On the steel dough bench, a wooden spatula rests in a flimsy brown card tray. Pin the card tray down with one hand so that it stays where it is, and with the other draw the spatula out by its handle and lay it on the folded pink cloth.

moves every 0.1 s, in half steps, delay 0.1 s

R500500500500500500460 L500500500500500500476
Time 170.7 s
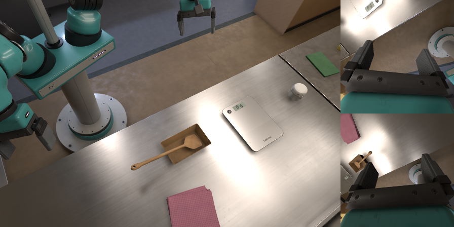C559 R426636306526591468404522485094 L532636417521593470404525512094

R504502501497498500460 L500502494
R510506501493492502460 L501506487499502501500
R523512502486482503500 L502516474499502504500
R537518502479474505500 L503524459499504507500
R547524503475466503500 L506530448496506507500
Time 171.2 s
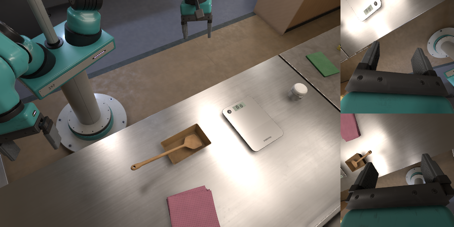C559 R429637307527589463405518474091 L533638413518593470403523513070

R554528505473460502464 L506534442495506509500
R557528507473456502500 L504534440495504509500
R560530507475454501500 L506534439495504509500
R558530509477454498500 L506534442495504509500
R560534510480454498500 L506536442495504509500
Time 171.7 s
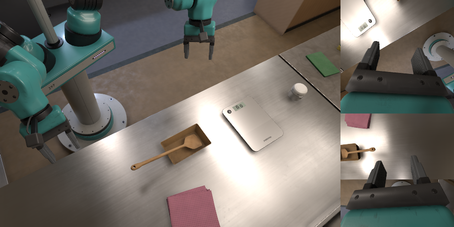C559 R444645308541580456423505437054 L534647397509593465403516516070

R558534511483452498500 L506536442493504507500
R561534511486452497500 L506536442492504506500
R560534510486452497500 L504536440492504506500
R558536511487450496500 L504536443493504507500
R555538512489450497500 L505538446493504507500
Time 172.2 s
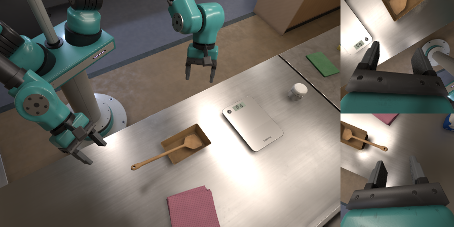C559 R461654311560573467458493410050 L535657380501591458402510519070

R553536512490452499500 L505538446492502506500
R551536510492452500500 L505538446492502506500
R550538512493450502500 L505540446492502506500
R547542512492450503500 L503544448492502506500
R547542512490450504500 L502546449492502506500
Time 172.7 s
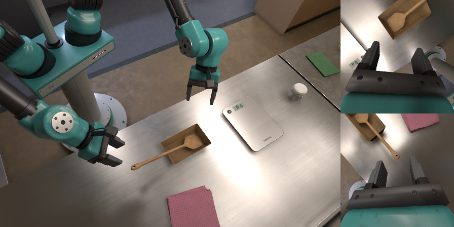C559 R475665315570571491503484401050 L537668365495588452402506521070

R544542512492452506500 L502546452492502506500
R540546510490452507500 L500548453492502506500
R533546509489456509500 L501546459494502506500
R521540507492464509500 L499540472496502504500
R513530504493474507500 L498532482496502504500
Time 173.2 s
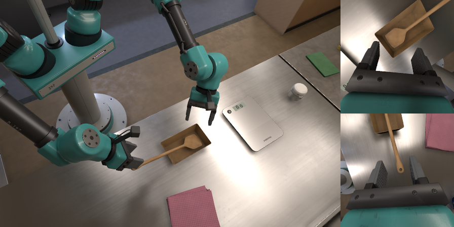C559 R486677318563577513546477414050 L537681353489584447403502523070

R507520504496484504500 L498522490
R504510501497492503500 L500512494499500501500
hold
R500500500
hold
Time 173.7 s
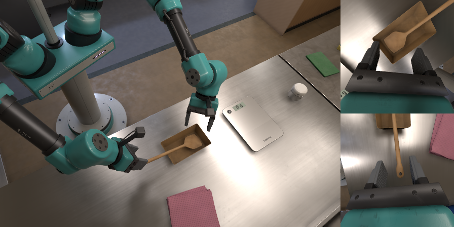C559 R487681319558579517556476420050 L536685351487583446403500523070

hold
R506510503 L500508500
R513520504 L500516497
R521534507 L498528496
R527542509503502500500 L498534496
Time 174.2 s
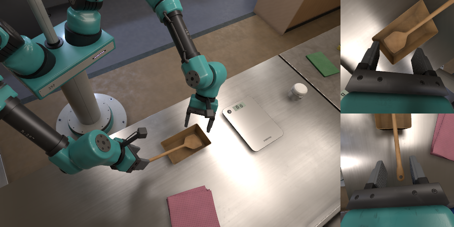C559 R489684319559579517556476420050 L536687351487583445403500523070

R529546511 L500538497
R526538508500500500500 L500532497
R520528505 L500524500
R513516504 L500514500
R506506503
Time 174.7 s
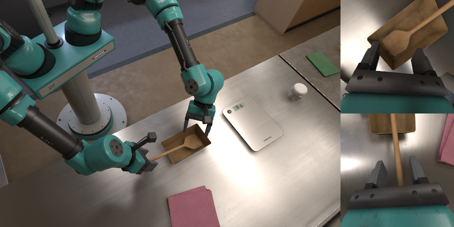C559 R496694321558579518555477420050 L536696350487583446403500523070

L499502499
L500500500
hold
hold
L500504500
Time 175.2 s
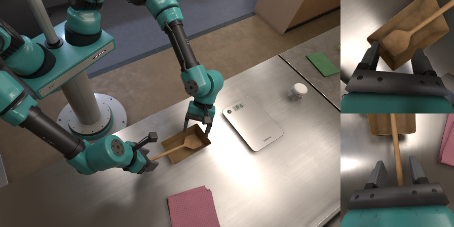C559 R496694322559579518555477420050 L536696350487583446403500523070

L500508500
L500510500
L500508500
L500508500
L500508500
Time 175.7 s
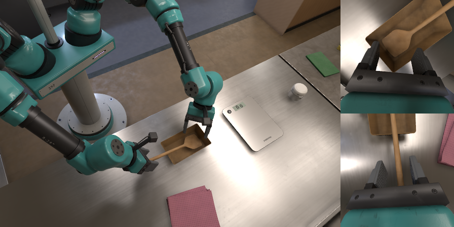C559 R496694322559579518555477420050 L536698350487583446403500523070

L500500500
hold
hold
hold
hold
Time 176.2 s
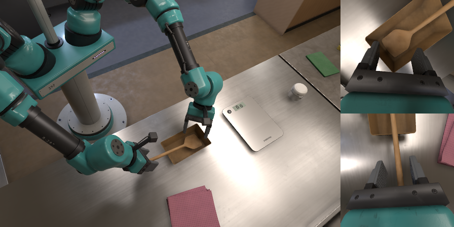C559 R496694322559579518555477420050 L536698350487583446403500523070

R500500500500500500460
R500500500500500500460 L500502500
R500500500500500500460 L500504500
R500500500500500500464
L500504500
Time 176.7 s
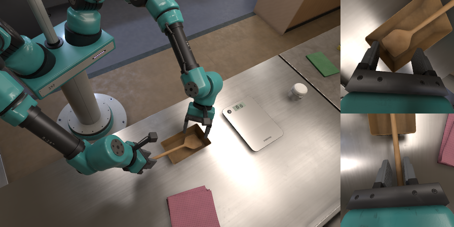C559 R496694322559579518555477420023 L536699350487583446403500523070

hold
L500506500
hold
hold
hold
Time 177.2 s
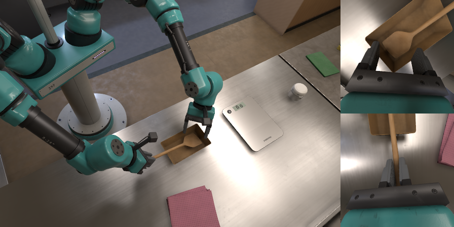C559 R496694322559579518555477420011 L536699350487583445403500523070

R494494497
R486486492
R473474482
R464464477500502500500
R457456470500510500500
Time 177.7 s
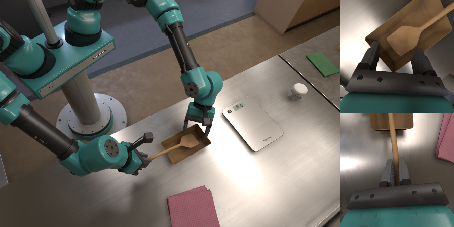C559 R492690319559579518555477420011 L536699350487583445403500523070

R457454467499520499500
R468462467497530497500
R484472465496536496500
R506488467496536496500
R522498471496536496500
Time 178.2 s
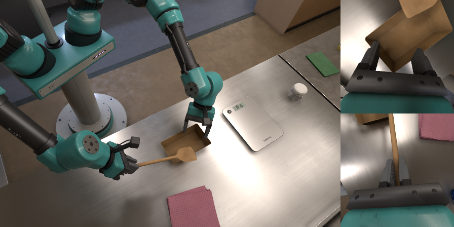C559 R484680310563578501533474409011 L536699350487583445403500523070

R534508479497536494500
R536510482497536492500
R535514484497536492500
R532516487497536492500
R534514488498536490500
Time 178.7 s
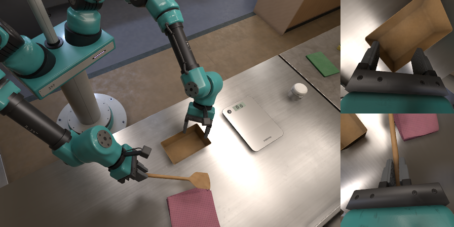C559 R492683305564574477499471404011 L536699350487583446403500523070

R534516488498534487500
R534518488498534487500
R534522488498534487500
R531528488497534486500
R528536488497532486500
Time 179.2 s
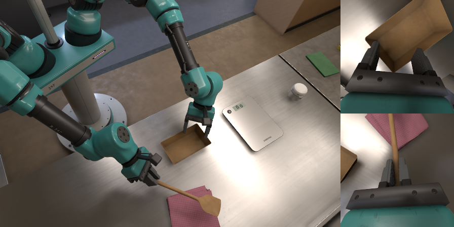C559 R501688301561566455465472411011 L536699350487583445403500523070

R521542490498528490500
R513546493498522493500
R507538496500512497500
R504526496
R501512499
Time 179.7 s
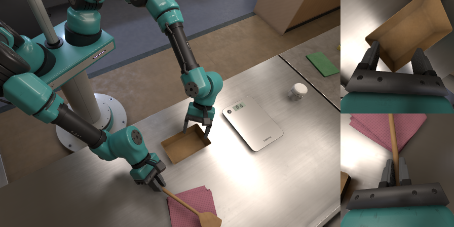C559 R505699299555562443446475420011 L536699350487583446403500523070

hold
R500500500
hold
hold
R500504500
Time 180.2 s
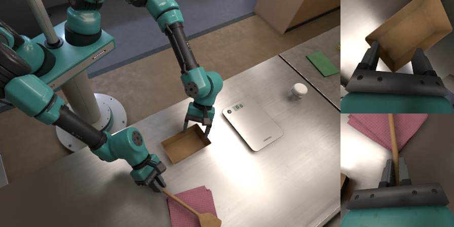C559 R506700299555562444446475420011 L536699350487583446403500523070

R500510500
R500510500
R500510500
R500508500
R500508500
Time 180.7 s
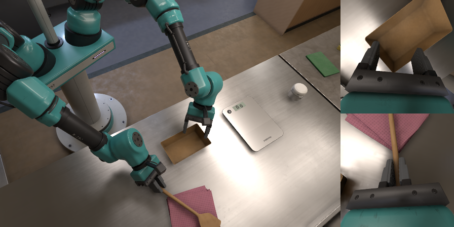C559 R506703299555562444446475420011 L536699350487583446403500523070

R500508500
R500510500
R500500500
hold
hold
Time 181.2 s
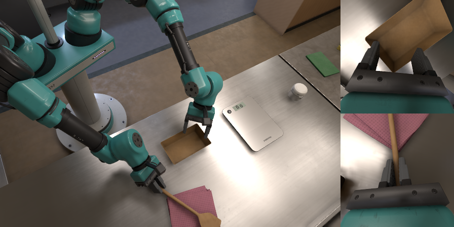C559 R506703299555561443446474420011 L536699350487583446403500523070

hold
hold
hold
R500500500500500500540 L500498500
R500498500500500500540 L500490500
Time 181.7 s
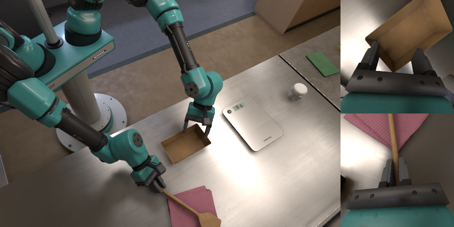C559 R506703299555562444446475420012 L536699350487583446403500523070

R500498500500500500540 L501474501
R500496500500500500540 L502460504
R499488501500500500540 L502454510
R496476504500500500540 L502456513
R492458509503500503540 L503456514
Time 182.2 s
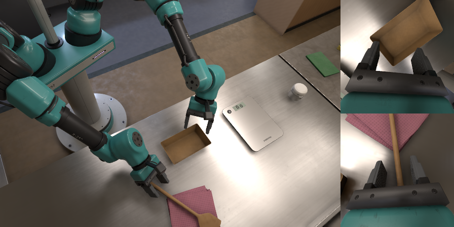C559 R505701299555562444446475420057 L537690352487583445403500523070

R488442513506500506533 L505460515
R483434517507500507500 L506460520
R481438520509500508500 L505462521
R481444520509500508500 L505464521
R482448519507500507500 L505470521
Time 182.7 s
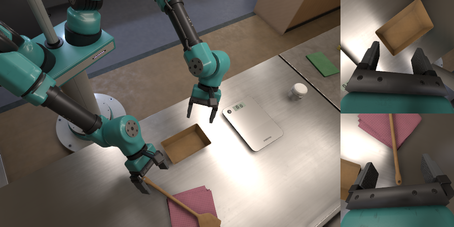C559 R501685303551568448448477418094 L538678357487583445403500523070

R485464516 L503478517
R490478510502500504500 L502486510
R494492503
L501498501
hold
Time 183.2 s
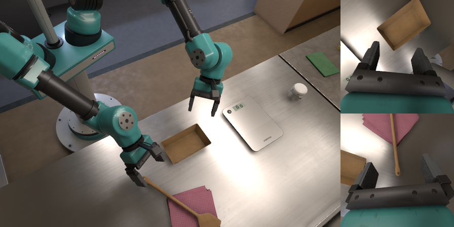C559 R498678306549571450449477417094 L538674360487583446403500523070

hold
hold
hold
hold
hold
